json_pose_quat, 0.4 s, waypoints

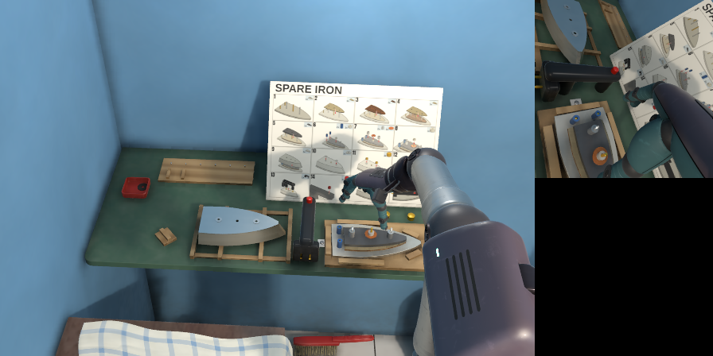R 441 -227 964, 4 1 -100, 100 3 4, 96, tips 15 -12 123, 24 106 124, 6 106 126, -10 40 66, -21 39 60. Base. Camera -202 623 2014, 56 -48 -67, -66 -75 0
{"arm": {"position": [0.441, -0.227, 0.964], "rotation": [0.014, 0.697, 0.717, 0.017], "gripper": 0.096, "thumb": [0.015, -0.012, 0.123], "index": [0.024, 0.106, 0.124], "middle": [0.006, 0.106, 0.126], "ring": [-0.010, 0.040, 0.066], "little": [-0.021, 0.039, 0.060]}, "base": [0.000, 0.000, 0.000]}

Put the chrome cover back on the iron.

{"arm": {"position": [0.554, -0.121, 0.971], "rotation": [0.007, 0.828, 0.561, 0.010], "ring": [-0.010, 0.040, 0.065]}}
